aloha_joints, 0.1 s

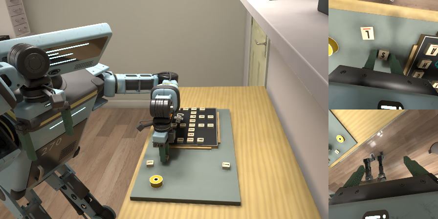R joints 163 50 -87 114 -51 109 -109, 367 -227 1136, 0 0 -100, 0 -100 0, 110. L joints 108 49 -79 122 83 -94 -95, 434 198 836, 0 -1 -100, -22 97 -1, 36. Torso joints 339. Base. Camera 929 -628 1505, -45 78 -44, 88 47 -7
[1.890, 0.852, -1.382, 2.132, 1.450, -1.647, -1.656, 0.33, 2.839, 0.878, -1.525, 1.987, -0.884, 1.899, -1.902, 1.00, 0.339, 0.000, 0.000, 0.000]

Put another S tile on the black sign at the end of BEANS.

[1.890, 0.852, -1.383, 2.132, 1.450, -1.647, -1.664, 0.00, 2.839, 0.878, -1.525, 1.987, -0.884, 1.899, -1.902, 1.00, 0.339, 0.000, 0.000, 0.000]
